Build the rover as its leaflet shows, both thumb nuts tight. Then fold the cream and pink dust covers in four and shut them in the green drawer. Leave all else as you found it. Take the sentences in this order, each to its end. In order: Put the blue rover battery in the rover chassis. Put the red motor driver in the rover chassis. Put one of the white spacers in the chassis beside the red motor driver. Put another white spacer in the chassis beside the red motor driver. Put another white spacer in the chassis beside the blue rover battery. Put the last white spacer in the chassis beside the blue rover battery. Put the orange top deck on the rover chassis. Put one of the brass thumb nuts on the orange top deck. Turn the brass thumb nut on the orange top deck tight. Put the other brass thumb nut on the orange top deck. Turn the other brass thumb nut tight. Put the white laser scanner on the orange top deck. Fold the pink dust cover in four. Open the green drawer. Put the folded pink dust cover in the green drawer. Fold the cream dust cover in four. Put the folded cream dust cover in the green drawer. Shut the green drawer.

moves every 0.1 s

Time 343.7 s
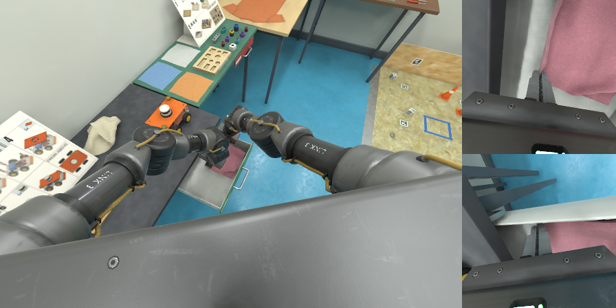C562 R483701380467593516584536461002e526598320 L468700348473592528585536462003e447595306 E490562

R492502502501499502500e503503499 L494505502501500502500
hold
hold
R501500500
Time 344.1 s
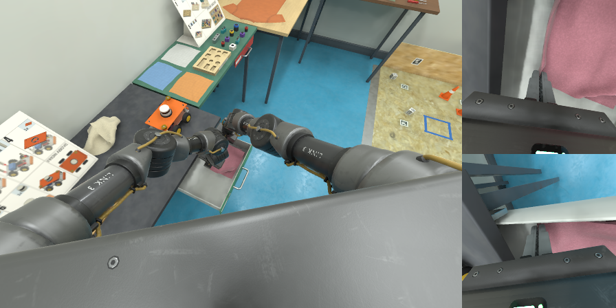C562 R482701380466593516584537461002e526599319 L467701348472592528584538462003e447596305 E490562

hold
hold
R500500500500500500533 L500500500500500500532
hold
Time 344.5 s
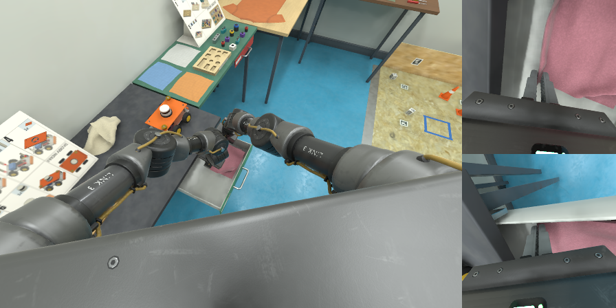C562 R482701380466593516584537461004e526598320 L467701349472592528584538462016e447596305 E490562

hold
hold
hold
hold
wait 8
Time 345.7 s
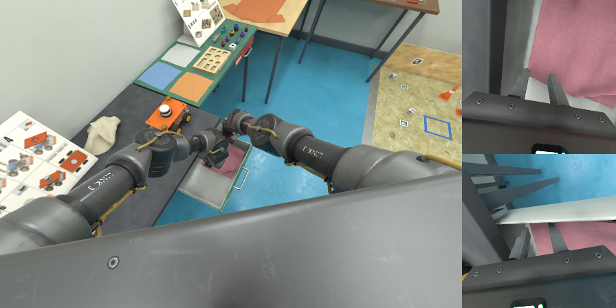C562 R482701380466593516584537461035e526599320 L467701348472592528584538462035e447596305 E490562

R502498500 L500496500
R503493500e513485517 L501491499
R504484499e525475527 L503484497
R504477497e533471530 L505478495
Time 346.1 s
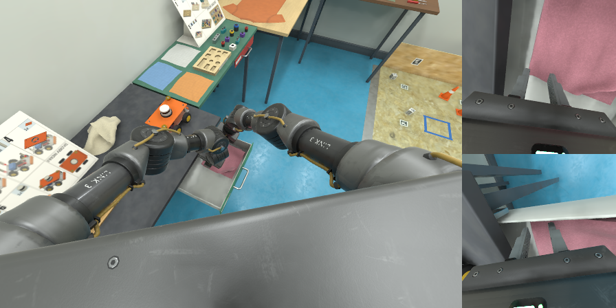C562 R483699380466593516584537461035e532593326 L468698348472592528584537462035e445594306 E490562

R507471497e536470529 L506473493
R508469495e535471524 L507471492
R510469495 L508471491
R511470494 L509471491
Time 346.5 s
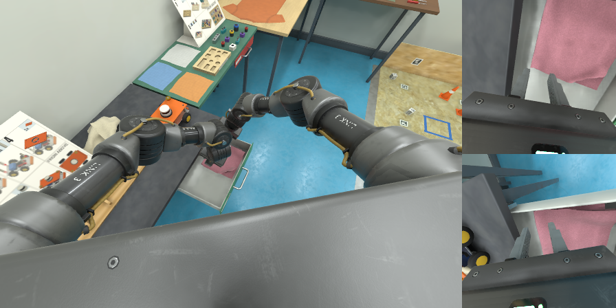C562 R485688378466593516584538461035e546581336 L470688345472592528584537462035e441588310 E490562

R512471494 L509471491
R511471495 L509471492e503483508
R510473495 L509474492e507479509
R509476496 L508476492e508477509
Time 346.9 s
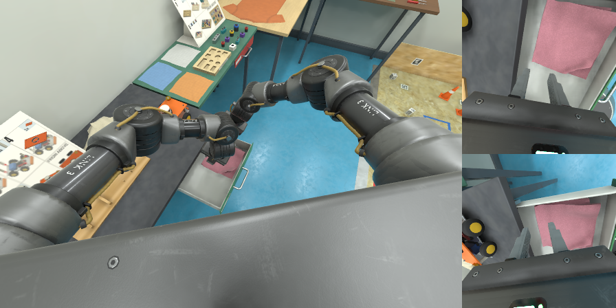C562 R490674376466593516584538461035e557571341 L474675341472592528584537462035e442582314 E490562

R507482496 L506482494e507482507
R505488498 L503488496e505486505
R502494499 L501495498
hold
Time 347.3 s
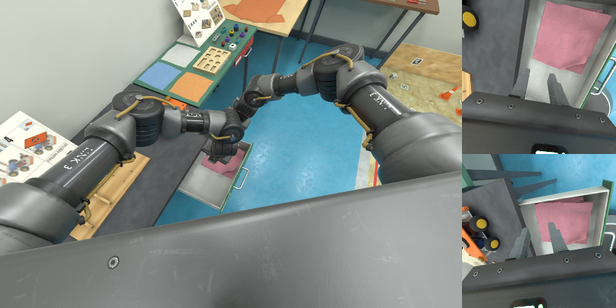C562 R493669375466593516584538461035e561567343 L476669340472592528584538462035e444576316 E490562

L500500500
hold
hold
R504495499 L500495499500500499503
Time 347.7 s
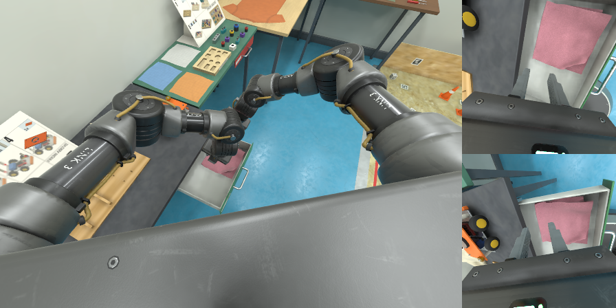C562 R493669375466593516584537461035e561567342 L476669340472592528584537462035e444576316 E490562

R509488498500499500503 L498488498500500497504e492487506
R516477498 L496480498499499495500e486473510
R521468497500500500500 L494472497499498493500e482463512
R525463497 L494468496499498492500e478456512
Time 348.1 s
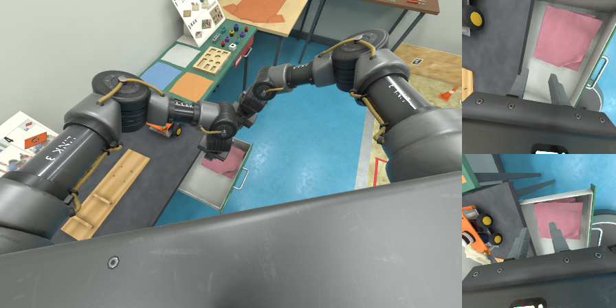C562 R500659374466593516584538461038e569560343 L475660338479594527588530463039e439566319 E490562

R528464496 L493467495498498491500e474461509
R529468496499502499500 L492470496497498490503e465471505
R529474497499504497500 L491475497497497488500
R529482498500506495500 L491480498497496485500
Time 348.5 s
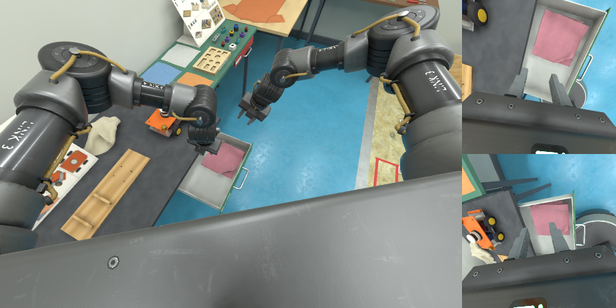C562 R512646373469593517583536458038e581549343 L471648337493597524593515465042e425554322 E490562

R530488499500507494500 L491485498497496483500
R532492499500508494500 L491487499497496482500
R532493499500509494500e512487497 L491488498497496483500
R532493499500509493500 L491488498497496483500
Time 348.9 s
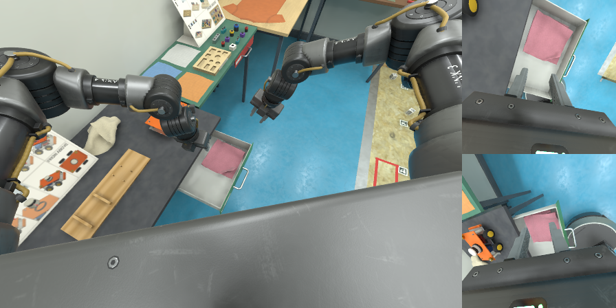C562 R525642372479596520581529448038e588544341 L468643336515597520595491471042e403553317 E490562

R532492499500509493500 L492488498497496482503
R532492499500509494500 L491487498497496482500
R532493499500509494500 L491487498497496482500
R532493499500509493500 L491488498497497482500e457509472
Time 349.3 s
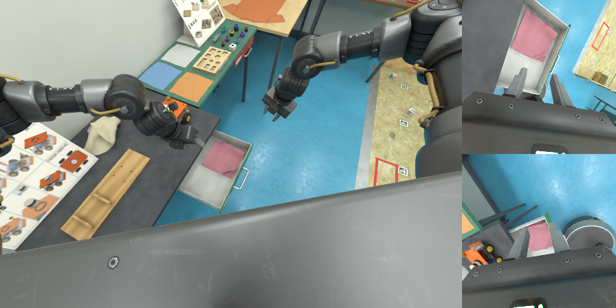C562 R538639372490597523575522438038e594540339 L464638335538591518591466477045e383556308 E490562

R532493499500509493500 L491488498498496482500e461508471
R532493499500509493500 L491487499498496482500
R532492499500509493500 L491487498497496482500
R532492499500509494500 L491488498497496482500
